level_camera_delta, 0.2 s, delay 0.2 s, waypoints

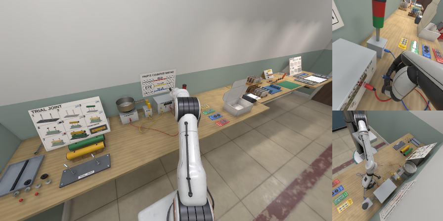R 111 670 891, -30 92 24, 89 18 43, 0, tips 25 51 154, 26 78 157, 9 64 89, -15 61 79, -31 60 72. Base. Camera 707, 0 61 80, 100 0 0

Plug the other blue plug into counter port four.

R500498500500500500501t501506497i501495498m500500500r500500499l501500500 B500500500
